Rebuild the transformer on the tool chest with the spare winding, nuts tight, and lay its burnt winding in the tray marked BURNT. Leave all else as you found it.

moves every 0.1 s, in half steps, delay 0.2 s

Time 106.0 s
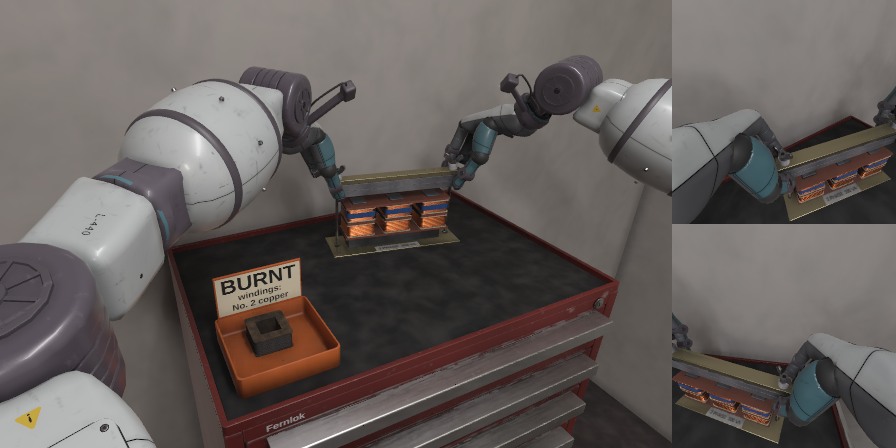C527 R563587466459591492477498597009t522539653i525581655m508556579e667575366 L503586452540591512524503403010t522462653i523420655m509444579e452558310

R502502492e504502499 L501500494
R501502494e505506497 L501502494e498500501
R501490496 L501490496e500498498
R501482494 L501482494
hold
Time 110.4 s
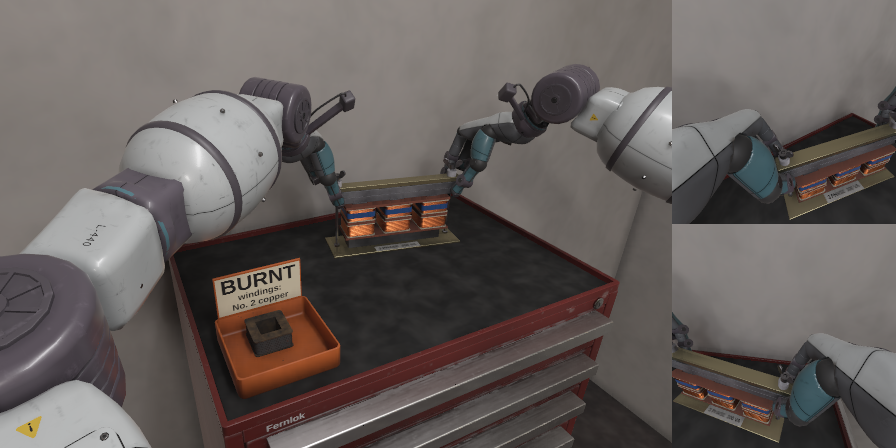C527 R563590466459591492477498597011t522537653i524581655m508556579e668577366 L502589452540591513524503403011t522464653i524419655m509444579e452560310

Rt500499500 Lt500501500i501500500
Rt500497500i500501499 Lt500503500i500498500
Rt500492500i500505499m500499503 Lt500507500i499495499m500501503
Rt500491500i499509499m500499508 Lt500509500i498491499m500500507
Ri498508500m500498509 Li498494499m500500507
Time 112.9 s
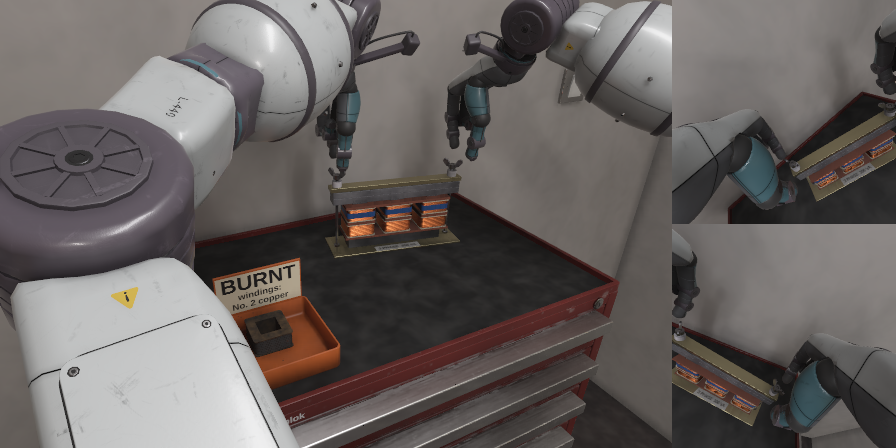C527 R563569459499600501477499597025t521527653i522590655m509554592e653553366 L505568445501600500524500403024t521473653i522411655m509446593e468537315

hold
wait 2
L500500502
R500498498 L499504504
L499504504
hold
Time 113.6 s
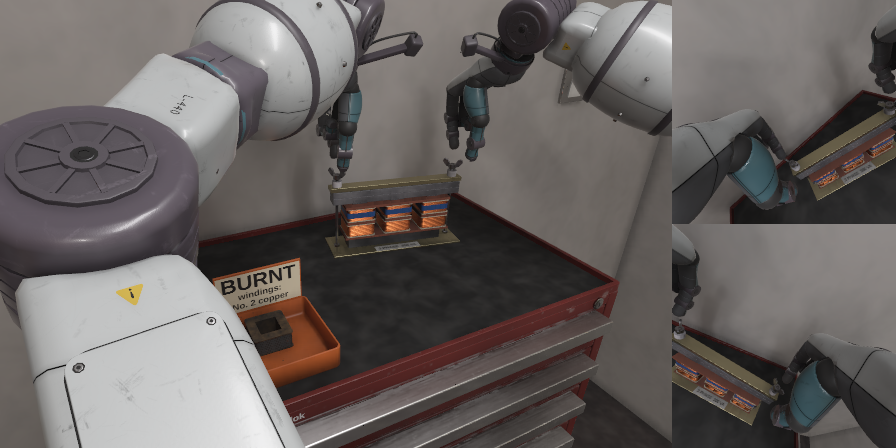C527 R563569459499600500477499597025t521527653i522590655m509554592e653553366 L504568446501600500525500403024t521473653i522411655m509446593e468537315

hold
hold
Lt511494501i500495501m499500504
Lt545474494i501469498m498492531
Lt564449476i506434483m495446561
Lt554429455i511425469m496381540
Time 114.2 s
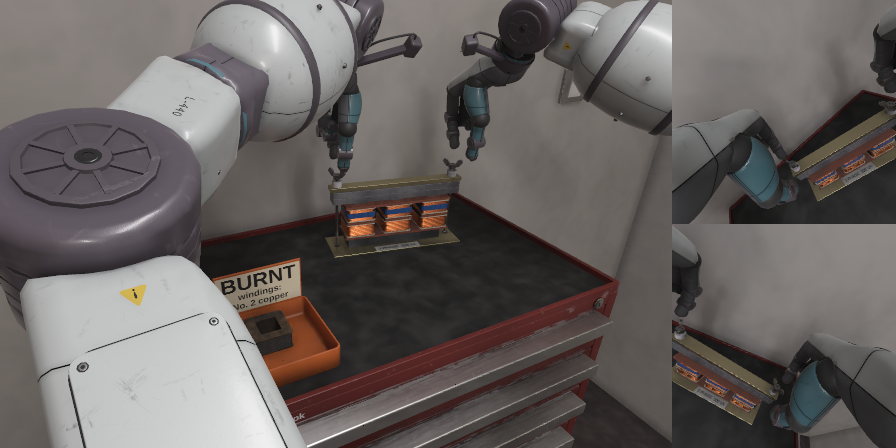C527 R563569459499600500477499597025t521527653i522590655m509554592e653553366 L504568446501600500525500403022t536467654i522403655m508446601e468537315

Lt511422444i513444468m499375502
Lt487443458i510475481m502415472
Lt488473478m502480487
Lt493494496i499508509
Lt498513510i491537527m499542523
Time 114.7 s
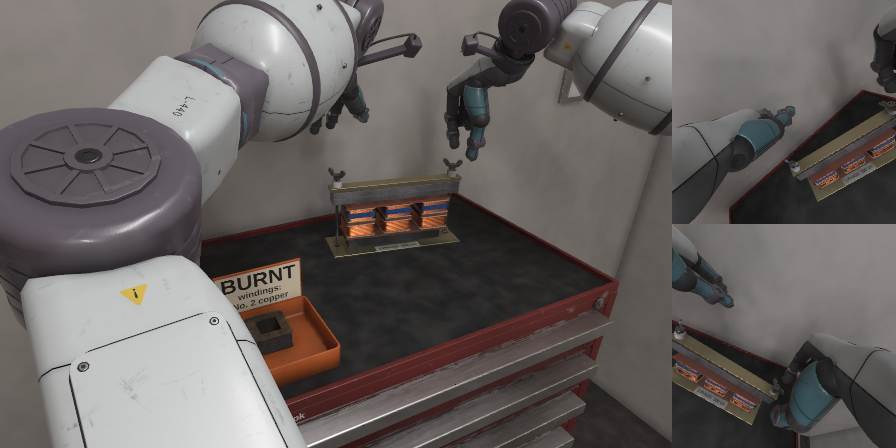C527 R563569459499600500477499597025t521527653i522590655m509554592e653553366 L504568446501600500525500403033t577374592i537326623m506317632e468537315

Lt489531516i488577535m500599509
Lt475547513i492599522m502616469
Lt460556498i498579505m503584446
Lt467540494m503533454
Lt480524494m501507482
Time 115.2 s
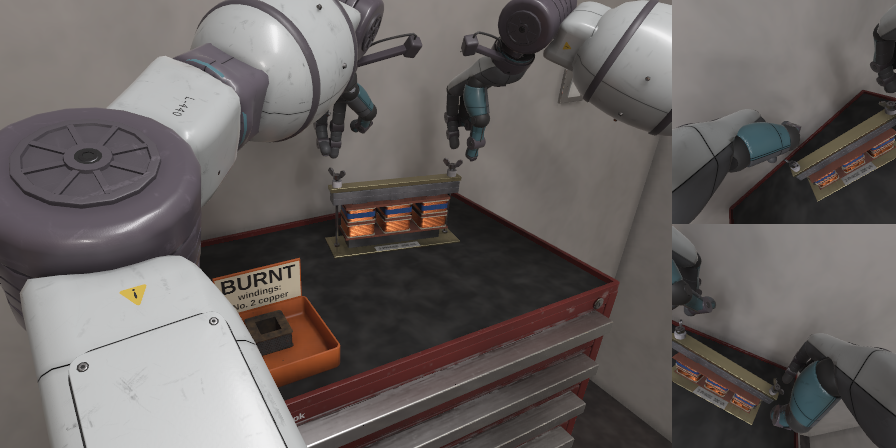C527 R563569459499600500477499597025t521527653i522590655m509554592e653553366 L504568446500600500524500403000t552418608i525424658m507439617e468537315

Lt490509496i500502499m501503491
Lt492503495m500501493
Rt511506501i500505501m500500504 Lt497501496i500502499
Rt544525494i499534497m499507530 Lt497501498i500501500
Rt563550477i504563484m497553561 Lt499500498i500503499
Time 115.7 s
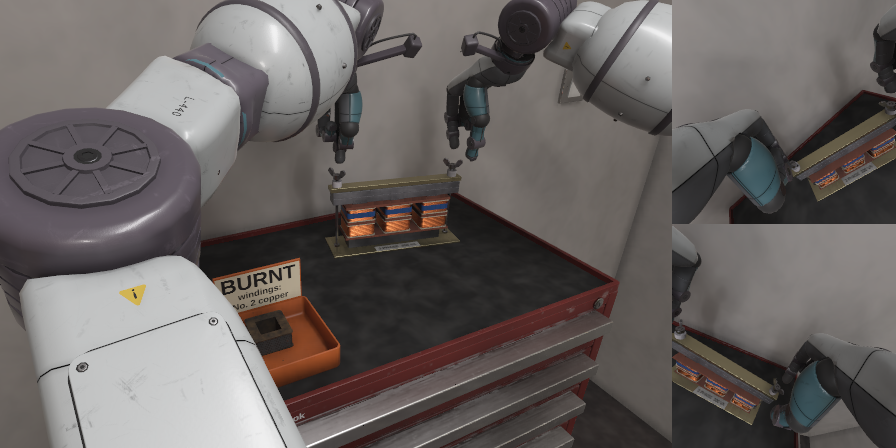C527 R563569459499600500477499597024t527529654i522593655m509554595e653553366 L504568446501600500524500403000t531445601i526439654m508446593e468537315

Rt555571456i513573470m493618541 Li500502500
Rt516577445i511551473m496622507
Rt491556456i510523483m504581479 Li500499500
Rt486528479i506509491m505526483
Rt489507497i501495505m503505496
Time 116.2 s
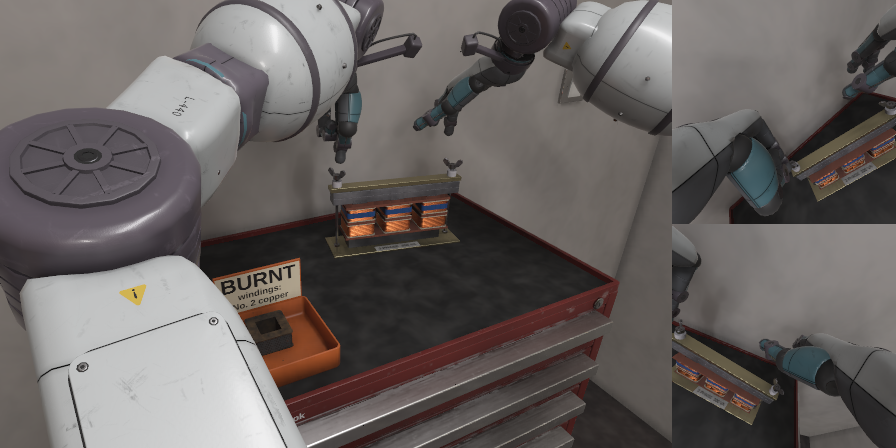C527 R563569459499600500477500597037t586617598i533671627m503678637e653553366 L504568446501600500525500403000t530446600i526440654m508446593e468537315

Rt495488509i492463525m500462519 Li500499500
Rt488471515i488421534m500400510
Rt476453513i492406523m502381471
Rt462445499i498424505m503413445
Rt467460492i501461497m503466454
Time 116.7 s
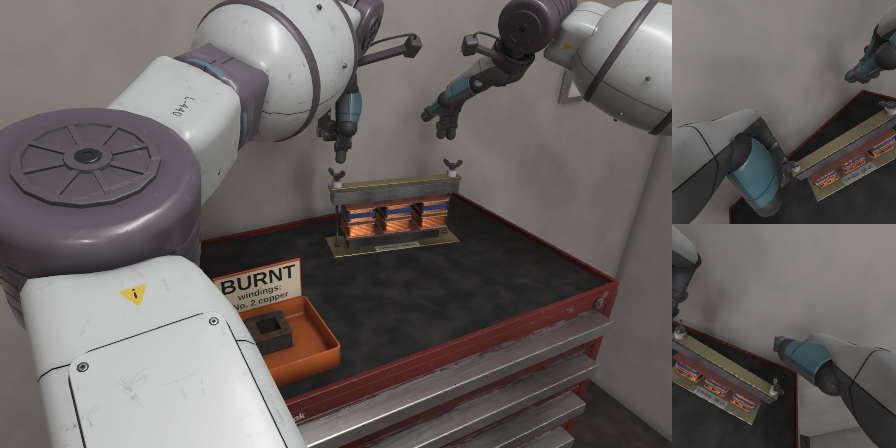C527 R563569459499600500477500597000t565599608i524604658m506588645e653553366 L504568446501600500525500403000t530446600i526441654m508446593e468537315

Rt478474492i500487497m501493482
Rt489493493i501496499m500498492
Rt496498496i501492498m500500494 L500500502
R493508504t498499498i501495499m500500495 L488506505
R483518510500500498500t498499498 L478514507
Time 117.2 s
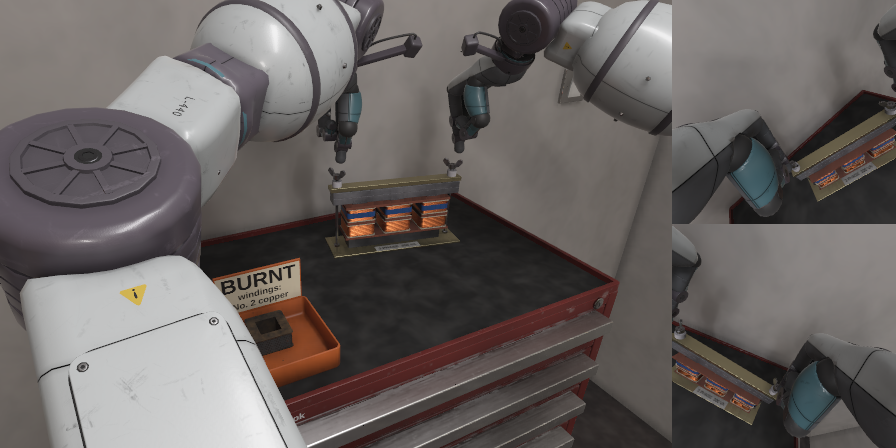C527 R563569459499600500477499597000t532556601i525564655m508554596e653553366 L504568446501600500525500403000t530446600i526441654m508446593e468537315

R481528510i500498499 L476524506500500502500
R486532505 L485530504
R498532501 L495532503
R502528500i500501500 L502528500
R494516509 L498516510e502504500
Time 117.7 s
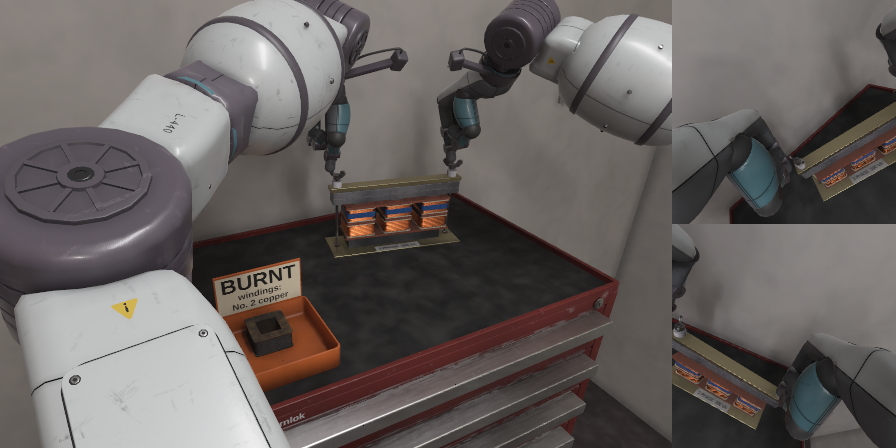C527 R560576461500600500477500597000t530554600i526560654m508554594e651556367 L500575448500600499524500403000t530446600i526441654m508446593e466541316

R483504519 L489504522
R483500527498498500500 L491500531
R492500531 L500502533
R507502531 L513502530502500500500
R520500528 L527502523
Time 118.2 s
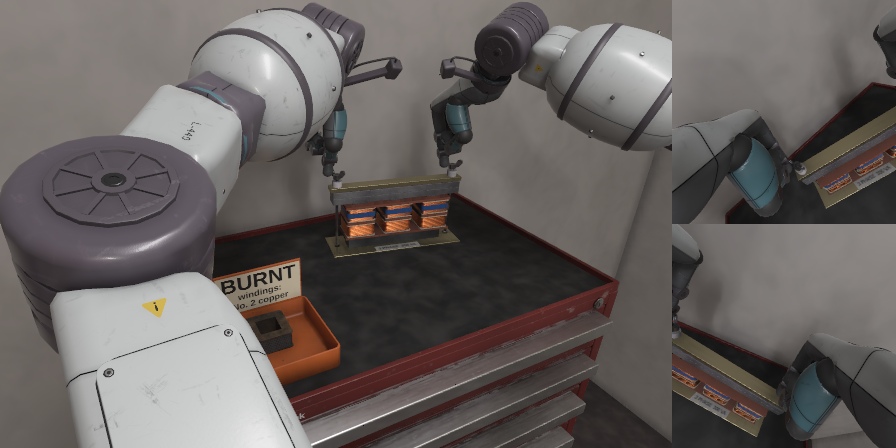C527 R557577466500600499476501597000t530554600i526559653m508554594e645557368 L498576453500600499525499403000t530446600i526441653m508446593e471542319

R530500520 L535500510i499497501
R533502508i499503501 L537500499
R534502494 L530498485
R531500483 L525498475i500501500e485488486
R521498472i500499500 L512498468i500503499e476486480
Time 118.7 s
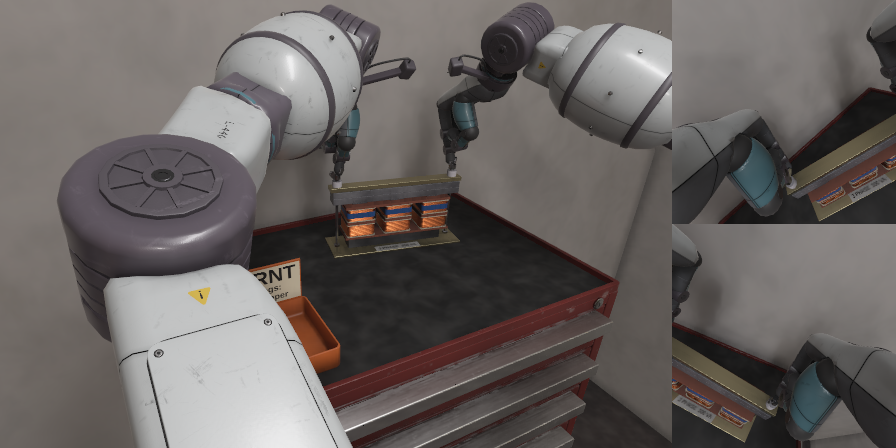C527 R564578470500600500476500597000t530554600i525562654m508554594e648557368 L506577455500600500524500403000t530445600i525437655m508446593e474542322

R508498465i500497499 L500498465e471488476
R492498465500500500500 L485498470
R480500471 L473498477
R469500482 L465500490i501504499
R463500493i501496499 L462500503i501504499
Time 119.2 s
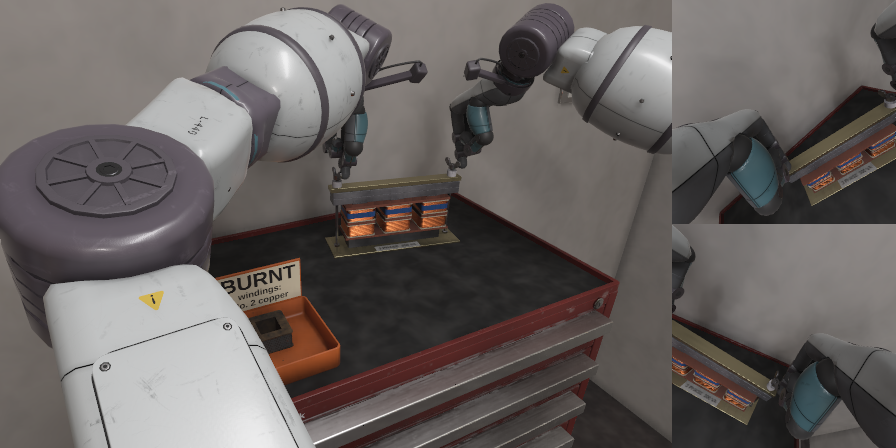C527 R565578462500600500476500597000t530555600i525563655m508554594e655558367 L505576447499600501524501403000t530445600i526439654m508446593e467540316

R464500506i501496499 L465502516i500503499
R469502519i500497499 L473502526
R480502530 L488502532i499499500
R495504536 L502504535
R510504533i500501500 L515504530i500498500
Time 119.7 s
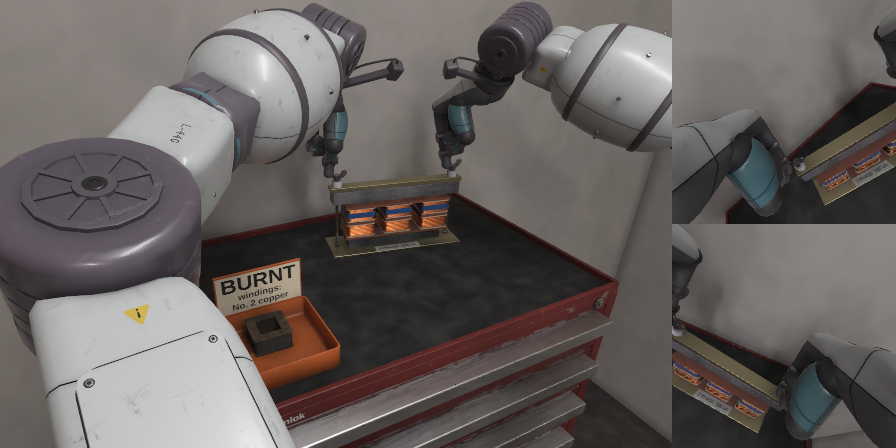C527 R557577464500600500476500597000t530554600i526557653m508554594e646557368 L498576451500600500524500403000t530446600i526443653m508446593e469542318

R520502528 L527502523
R529500517i500501500 L535500510i499498501e522490510
R534500506i499502501 L538500497i499498501
R535500492 L531498483
R532500479 L523500473i500501500
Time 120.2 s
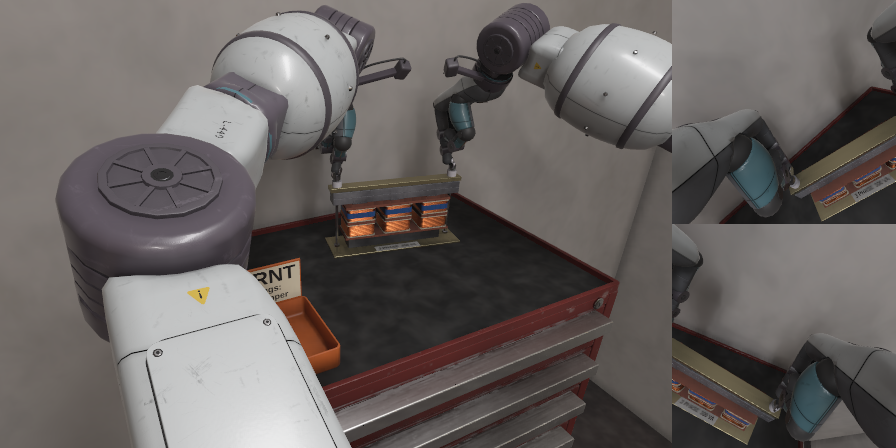C527 R563578470500600500476500597000t530554600i526560654m508554594e646557368 L505577455500600500524500403000t530446600i525438654m508446593e475542322

R520500470 L510500467
R504498466 L498498467
R490498467i500498499 L482498471i501505498
R478498472i500497499 L470498478
R469500482 L465500492i500503499
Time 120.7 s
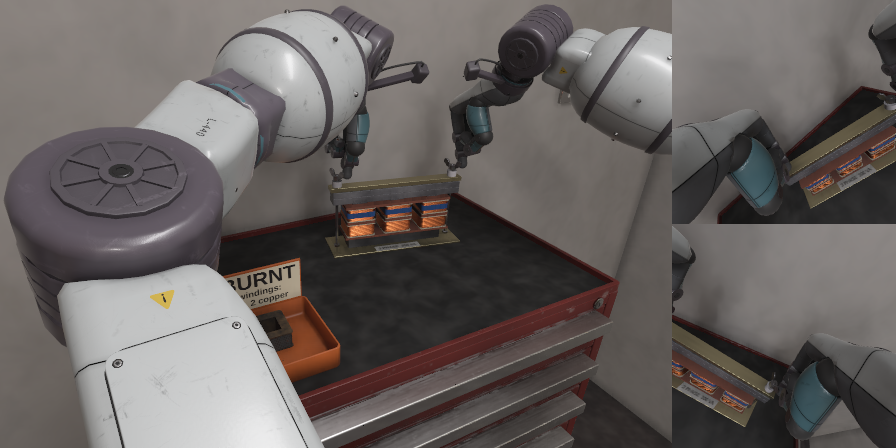C527 R566578464500600500476500597000t530555600i526561654m508554594e655558367 L507577449499600501524501403000t530445600i526439654m508446593e468541317

R464500495 L464500506
R465502510 L469502519e508502508
R470502522 L477502527e519500515
R483502529 L492502533
R498502534 L504502534i500499500
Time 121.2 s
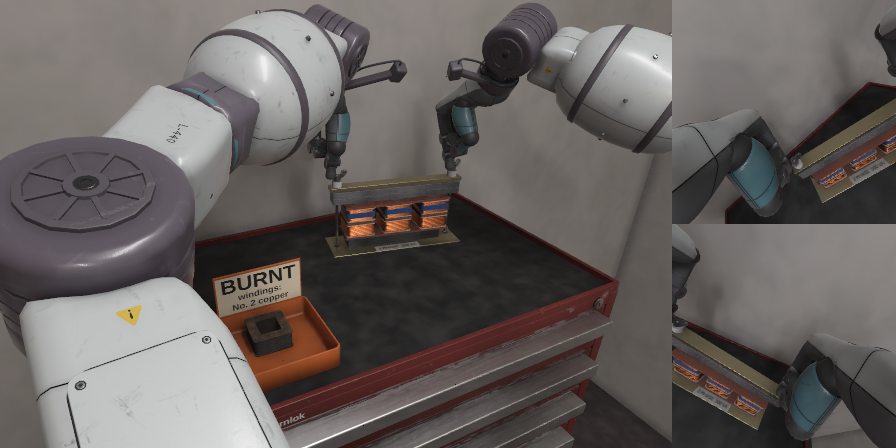C527 R558577463500600500476500597000t530554600i526559653m508554594e648557368 L499576450500600500524500403000t530446600i526442653m508446593e468542317

R510502533 L517502531
R522502528 L530504522i499499500
R529502515i500501500 L535502509i499498501
R536500503 L536500494
R535500490 L531498481
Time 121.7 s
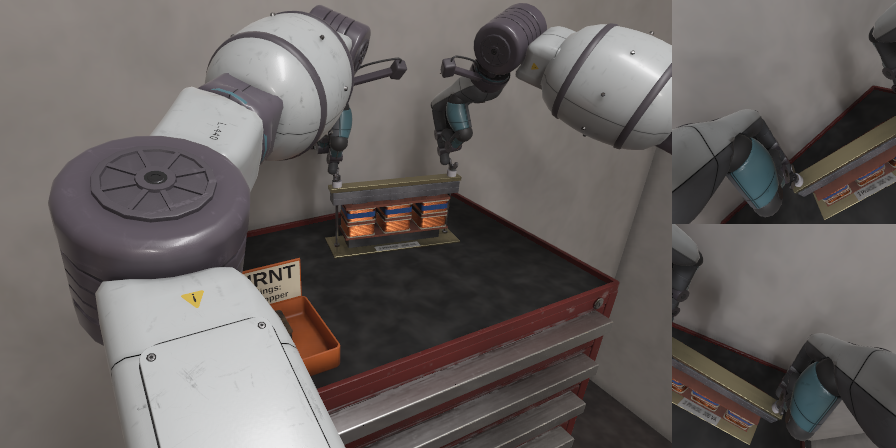C527 R561578470500600500476500597000t530554600i526559653m508554594e645557368 L503577456500600500525500403000t530446600i526439654m508446593e475543322

R530500478i499501500 L523498473i500502499
R516500469i499501500 L510498467i500502499e476484480
R504498466 L496498466
R488498466 L480498471i501505499
R478500472 L470500480i501506498
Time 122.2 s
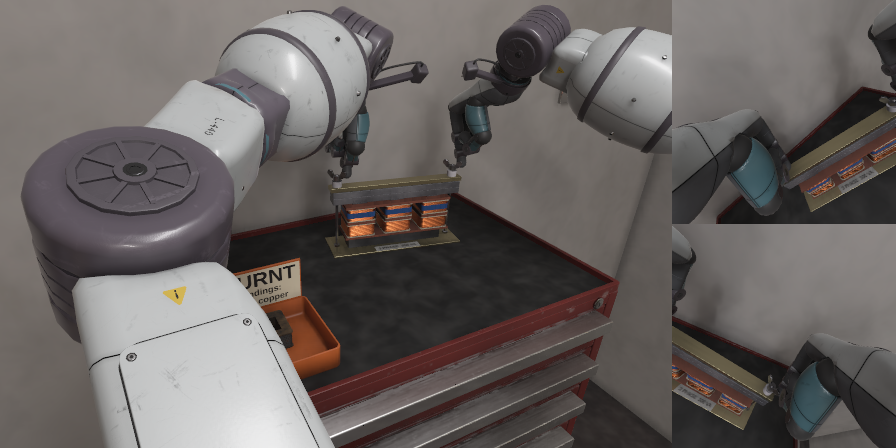C527 R567578464500600500476500597000t530554600i526561654m508554594e655558367 L507577449499600501524501403000t530445600i525436655m508446593e470540318

R467500484 L465500493i501506498
R464500497 L464500506i500502499
R466502512 L469500519
R474502522 L476502529i499499501
R485502529 L492504535
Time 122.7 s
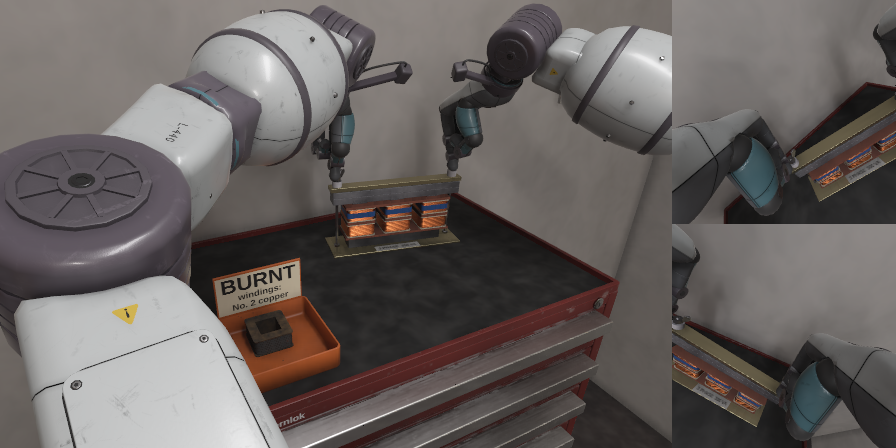C527 R559578462500600500476500597000t530554600i526559653m508554594e650557367 L500577449500600500524500403000t530445600i527445652m508446593e466542316

R498502534i499503501 L506504534i499497502
R513502532 L520504528i499496502
R522502526i499503500 L530502520
R531502516 L534500506i500499500e517490506
R536500503 L536498494i499500500
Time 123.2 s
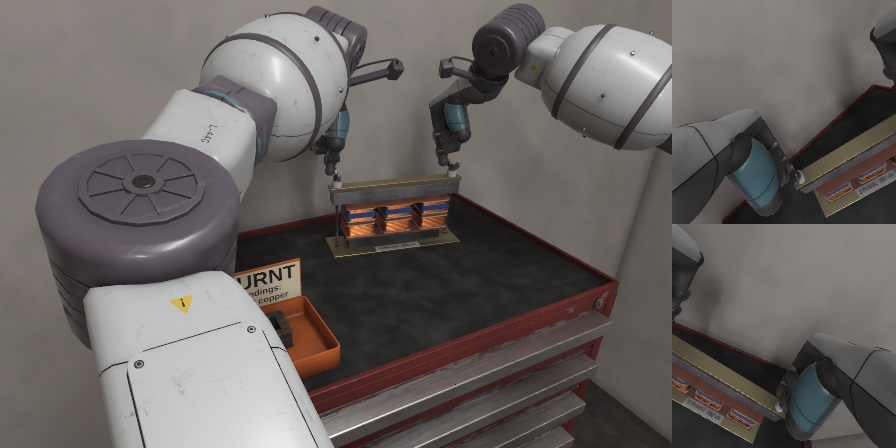C527 R560578470500600500476501597000t530554600i526560654m508554594e644557368 L502577456500600500525500403000t530445600i526440654m508446593e474543322

R534500488i499502500 L529498480i500502499
R528498476i499502500 L522500470i500502499
R514500468i499502500 L506500466
R500498465 L492498467i500503499
R487498468 L477498474
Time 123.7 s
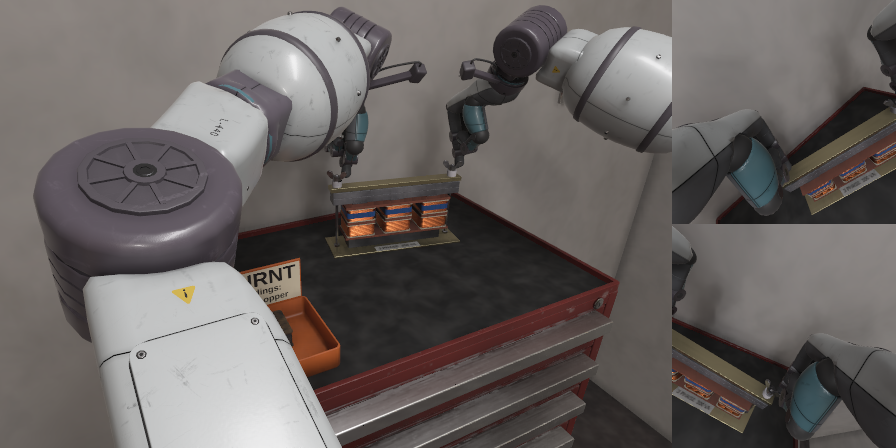C527 R567578466500600500476500597000t530554600i526561654m508554594e654558367 L508577450499600501524501403000t530445600i525437654m508446593e471541319

R476498474i500501500 L469498482i500504499
R466500486 L466500494i501506498
R463502499 L463500508e497500497
R466502512i499503500 L468500521i500501499
R474502522 L478500530i499497500
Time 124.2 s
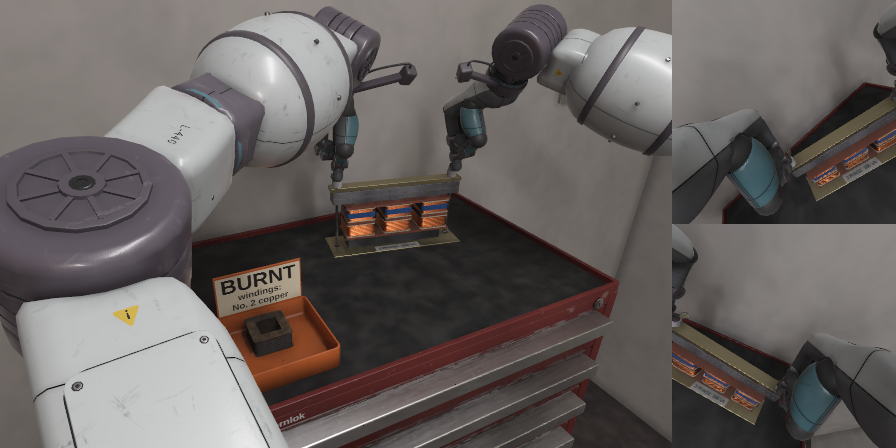C527 R561578461500600500476500597000t530554600i526560654m508554593e652558367 L501577448499600500524501403000t530445600i527445652m508446593e466541315

R488502516i499504501 L491504518i499495501
R502504500i499505501 L498506500i499495502
R506502493 L500506492i498493503
Ri499503501 L501504496
Ri500501500 Li499497501
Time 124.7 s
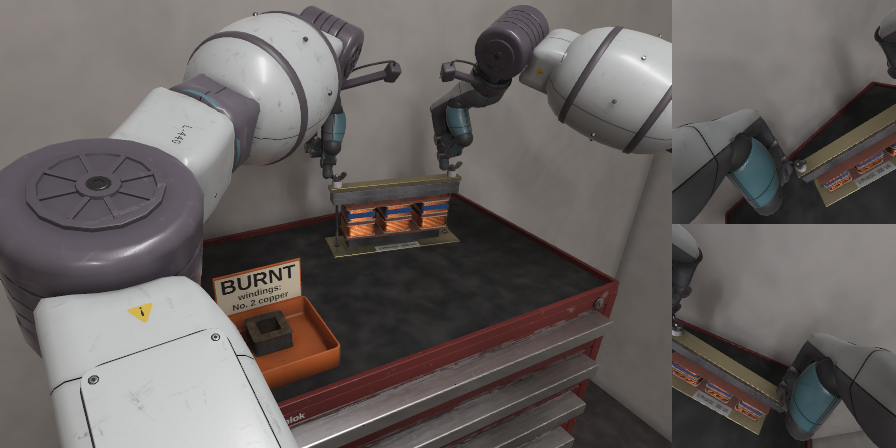C527 R558578463500600500476500597000t530554600i526561654m508554593e649558368 L498577450500600500524500403000t530445600i526443652m508446593e467542317

Ri500499500 Li500499500
R500502502 Li499500500
Ri500498500 Li499500500
Li501505498
R500502502 Li500503499
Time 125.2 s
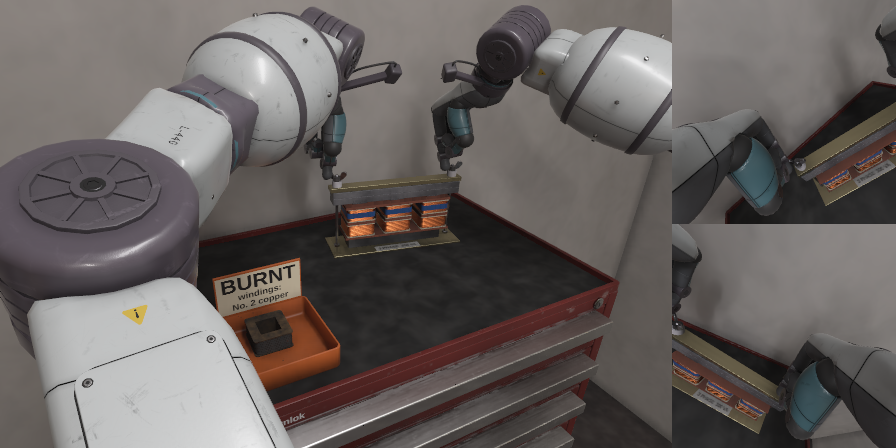C527 R558578463500600500476500597000t530555600i526561654m508554593e649558368 L498577450500600500524500403000t530445600i526444652m508446593e467542317

Li501505498
Li499496502
Li499494503
hold
R500500502 Li499495502
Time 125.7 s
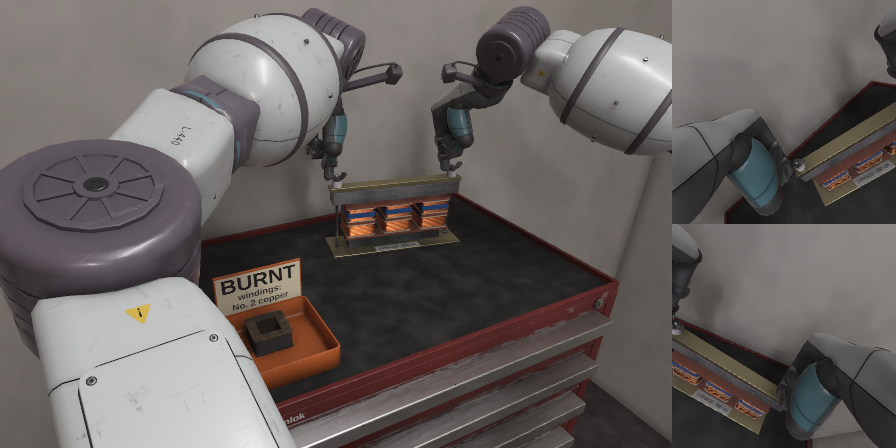C527 R558579463500600500476500597000t530554600i526560654m508554593e648558368 L499577450500600500524500403000t530445600i526444652m508446593e467542317

R499502506
R496502509 Li499497501
R496502509
R497500512
R501502515
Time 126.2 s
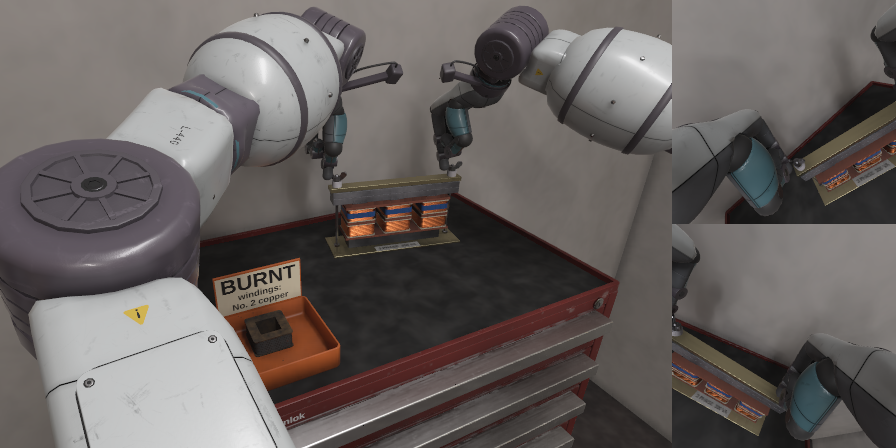C527 R557579465500600500476500597000t530554600i526559653m508554593e647558368 L499577450499600500524500403000t530445600i526441653m508446593e467542317

R501502515
R503502513i500502501
R505500514 Li500497501
R505500514
R507502512i499503501
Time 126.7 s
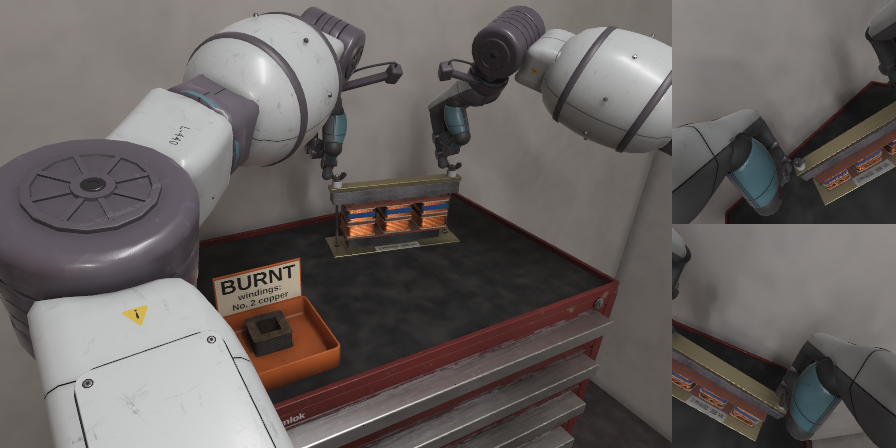C527 R558578467500600500476500597000t530554600i526557653m508554593e645557368 L498577450500600500524500403000t530445600i526441654m508446593e467542317

R509502513
R512502511 Li499498501
R512502509i499505502
R514502510
R517502508i499506502
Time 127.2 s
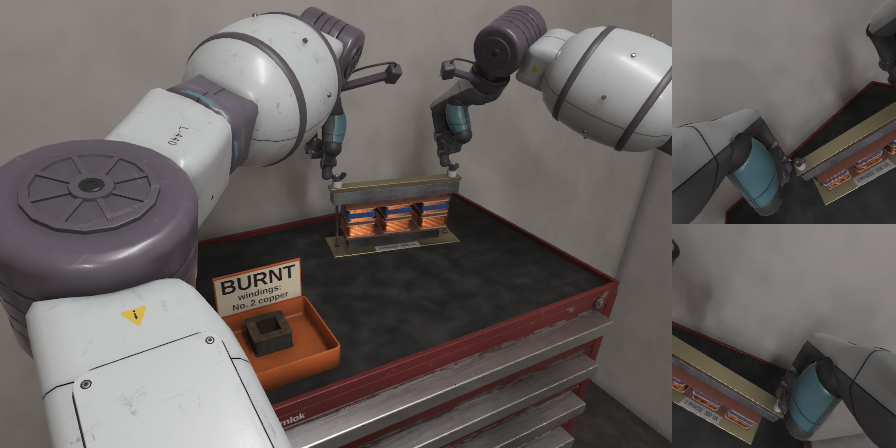C527 R559578469500600500476500597000t530554600i526557653m508554593e644558368 L498577450500600500524500403000t530445600i526440654m508446593e467542317

R519502507
R519502507
R501502502500500500500
hold
hold
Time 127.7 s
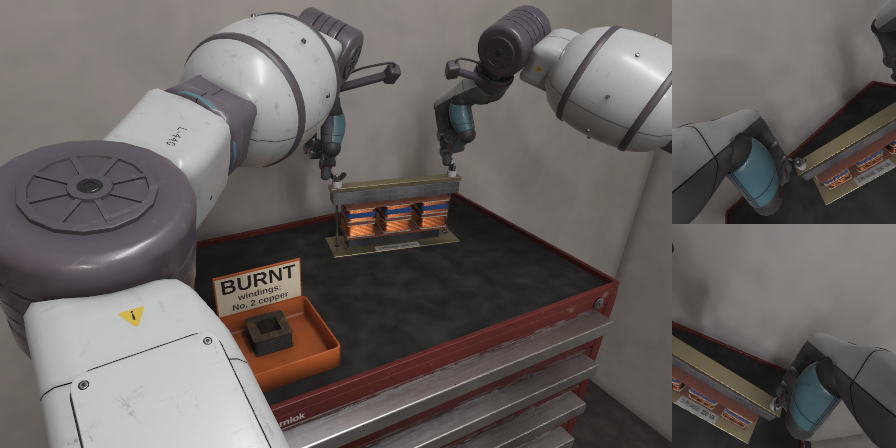C527 R560578470500600500475500597000t530555600i526561654m508554593e645558368 L498577450500600500524500403000t530445600i526440654m508446593e467542316

hold
Ri499500500
hold
Ri500499500
R507502504
R511502505500502500500i500498499 Li500499500
R514502503
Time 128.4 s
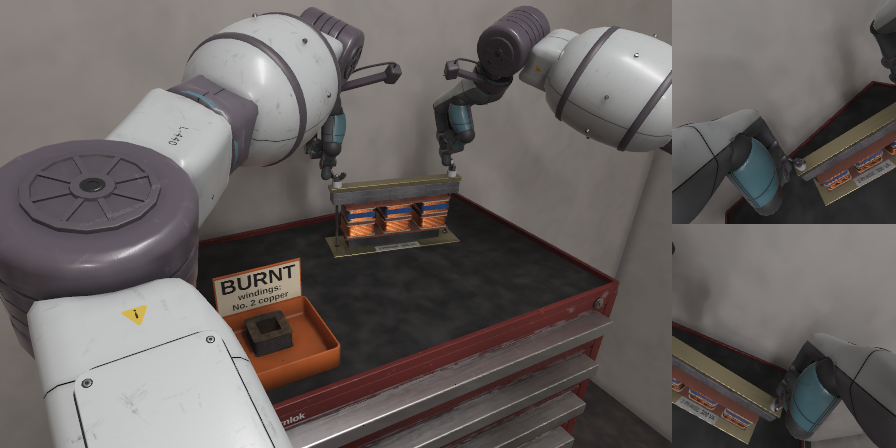C527 R560579470500600500475500597000t530555600i525562654m508554593e645558368 L498577450500600500524500403000t530445600i526439654m508446593e467542317

R518500502i500498499
R520500501 Li499498500
R502500500500500500500i500497499
R499500504 Li499499500
Ri500496499 Li501506498
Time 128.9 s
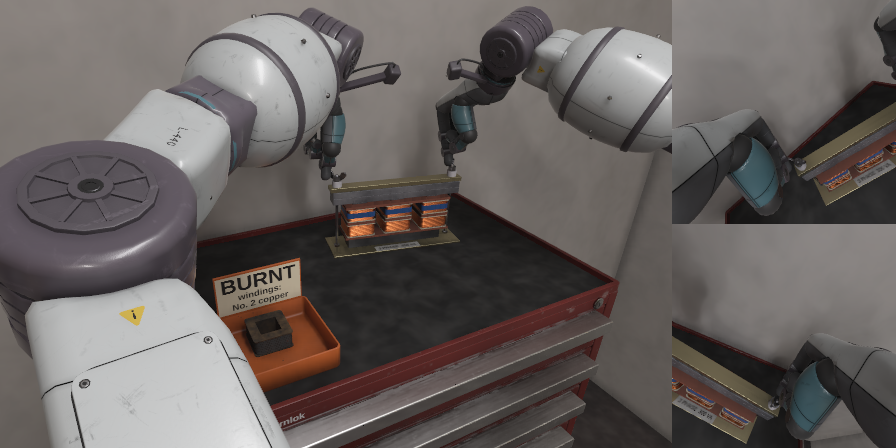C527 R561579470500600500476500597000t530555600i526561654m508554593e646558368 L498577450500600500524500403000t530445600i526440653m508446593e467542317

Ri500498500 Li501508497
Ri500497499 Li501507498
Ri500499499 Li500499501
Li499495503
hold
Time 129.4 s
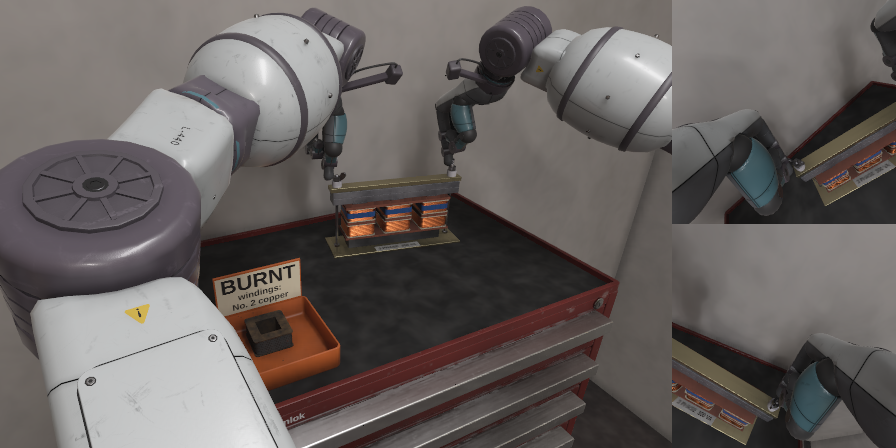C527 R561579471500600500476500597000t530554600i526559653m508554594e645558368 L498578450500600500524500403000t530445600i527444652m508446593e467542317

Ri499500500 Li499498501
Ri500501500
hold
Ri500499500
Ri499500500
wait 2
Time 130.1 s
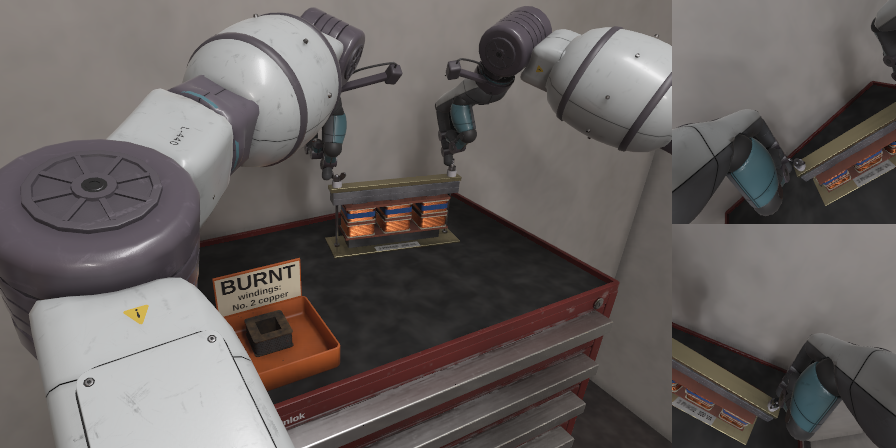C527 R561579470500600500476500597000t530555600i526560654m508554593e645558368 L498578450500600500524500403000t530445600i526440654m508446593e467542317

Ri500499500
R500500502 L501500502
R496498501 L502500507
R494494499 L503500511
R495492497 L503500511
R496492499 L503500513
R498492501 L505500514i500498501
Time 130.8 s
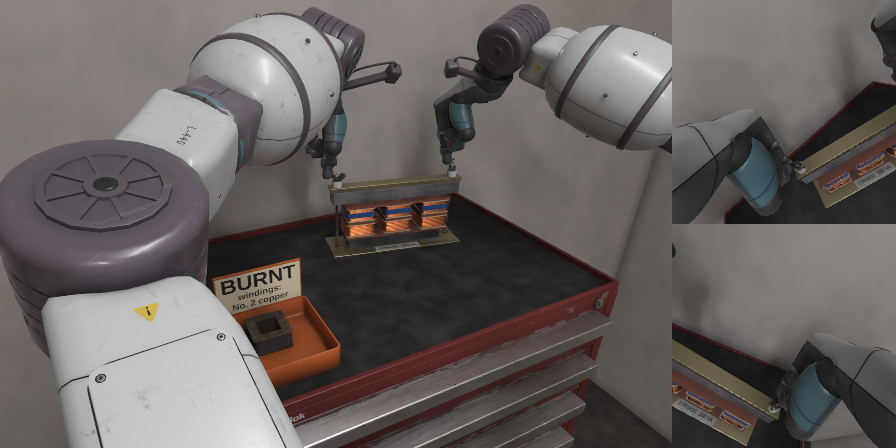C527 R560577470500600500476500597000t530554600i526560654m508554593e644557368 L499577452500600500524500403000t530445600i526443653m508446593e469543318

R498492501 L507500514
R498492501 L509502513
R500490502 L509502513i499496501
R501490502 L512502511
R501490502 L514502510
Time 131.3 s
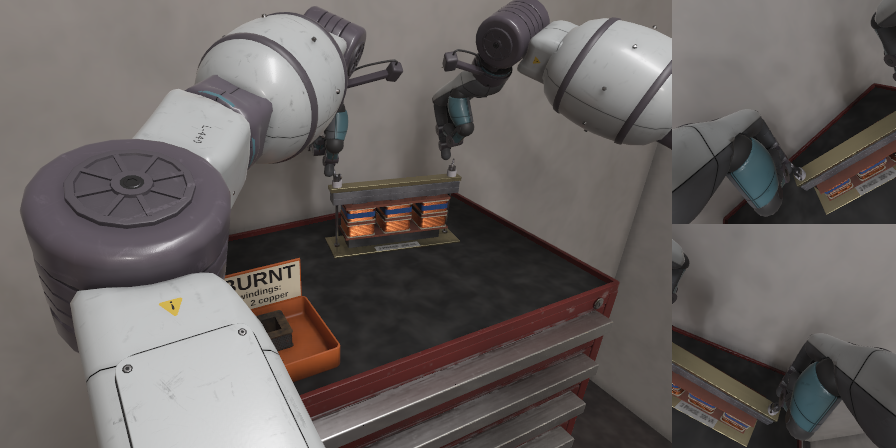C527 R559575470500600500476500597000t530554600i526560654m508554593e643556368 L499577454500600500525500403000t530446600i526441653m508446593e472543320

R501490502 L516500510
R502490500 L517500508i499497501
R502490500 L519500505
R502490500 L520500503
R502492500 L520498501i500501500
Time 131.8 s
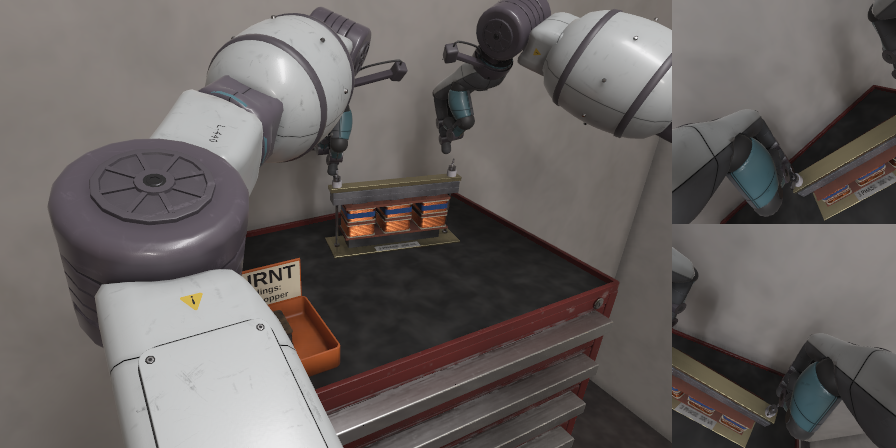C527 R559572470500600500476500597000t530554600i526560654m508554593e642554367 L501578456500600500525500403000t530446600i525438654m508446593e474543322

R502496500 L519498498
R502498500 L519500496i500503499
L518498494i501508498
L514496491i502510497
L509496490i502510497
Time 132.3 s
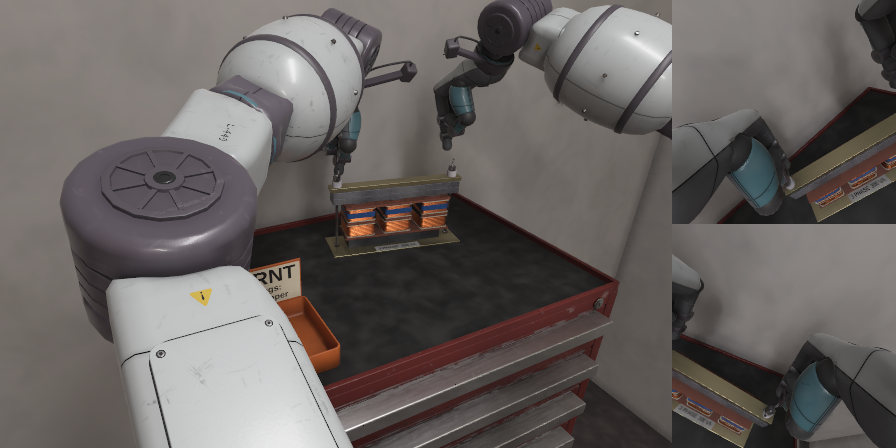C527 R560571471500600500476500597000t530554600i526560654m508554593e642553367 L506578456500600500524500403000t530445600i525433656m508446593e475543322

L505496489i501506498
L504500491i500501500
L506500491i500499500e494492492
L506500491e494492492
L505500489i499500500e493494494
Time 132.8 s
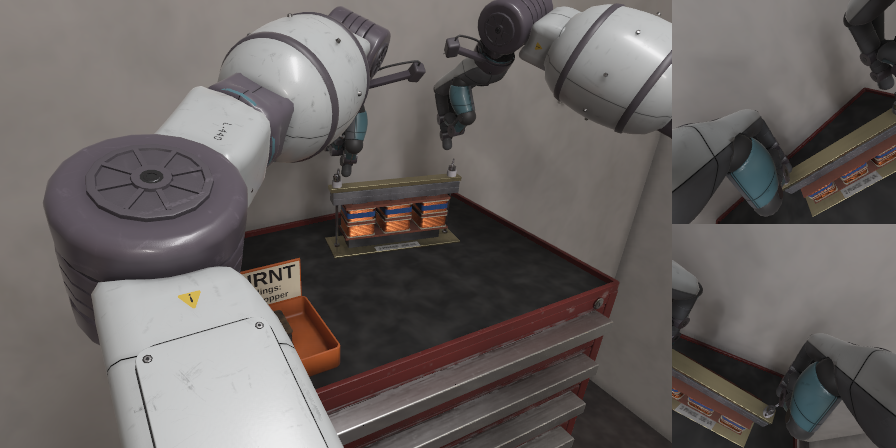C527 R560571471500600500476500597000t530554600i526560654m508554594e641553367 L508577453500600500524501403000t530445600i526441653m508446593e473542321

L501502488i500501500
L498500489i500501500
L497498489i500501500
L497500489
L496500491i500501500
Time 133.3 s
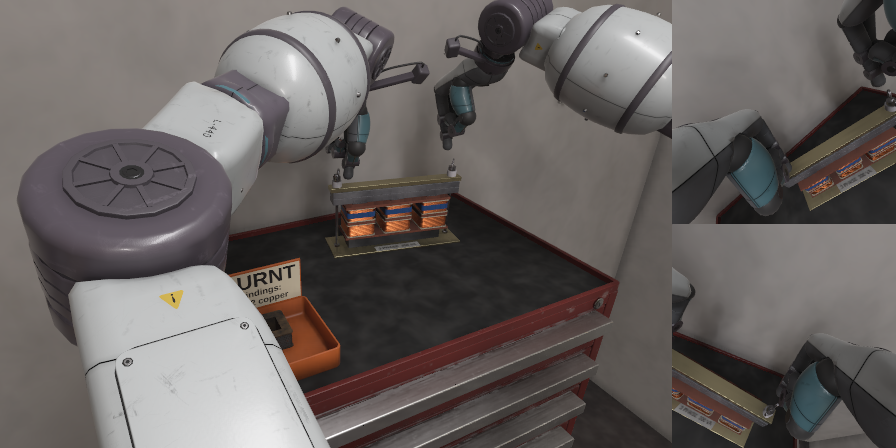C527 R560571471500600500476500597000t530554600i526560654m508554593e641553367 L508577450499600500524501403000t530445600i526440654m508446593e471541319

L496500491
L494500490
L492500492
L489500493
L491500496
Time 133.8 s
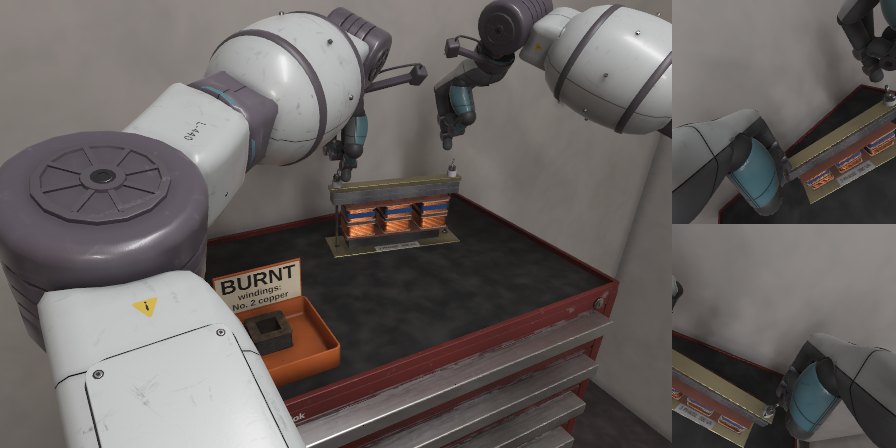C527 R560571471500600500476500597000t530554600i526560654m508554593e641553367 L506577448499600500524501403000t530445600i526440654m508446593e468541317

L491500496
L490500498
L488500499
L485500501i500501500
L482500500
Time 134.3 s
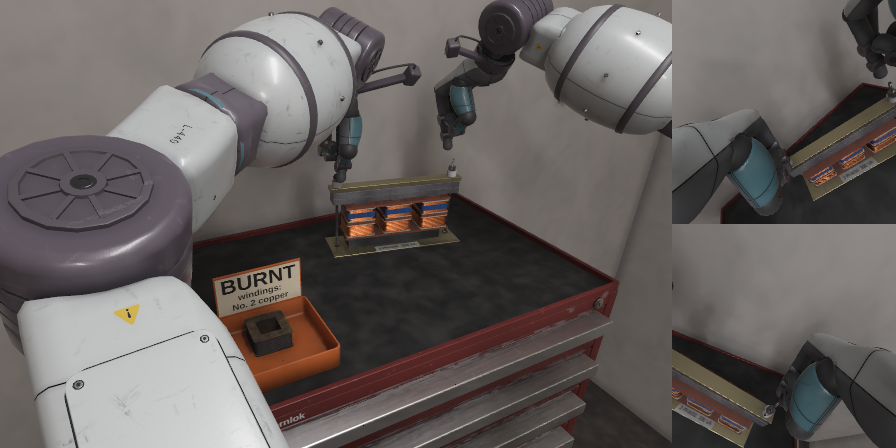C527 R560571471500600500476500597000t530554600i526560654m508554593e642553367 L504577447500600500524500403000t530445600i526442653m508446593e466541316

L479500501i500499500
L498500500500500500500i499498501
hold
hold
hold
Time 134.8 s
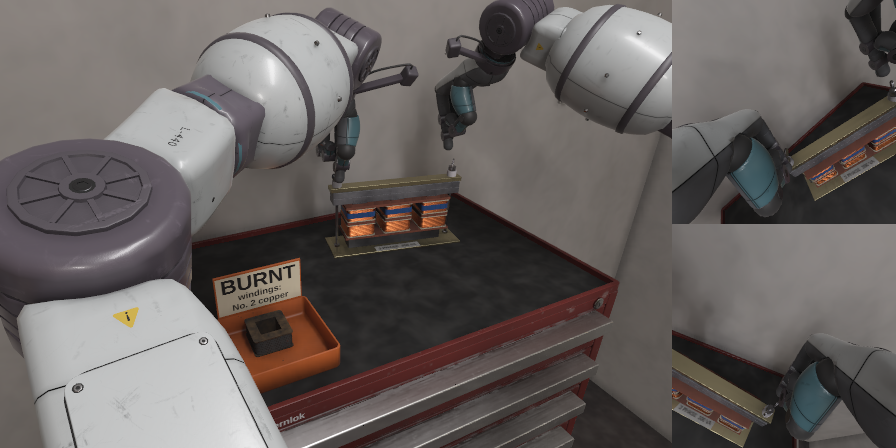C527 R560571470500600500476500597000t530554600i526560654m508554593e641553367 L504577447500600500524500403000t530446600i526441653m508446593e466542315

hold
hold
Li499497501
L494500501
L489500502500498500500
L485500503i500499501
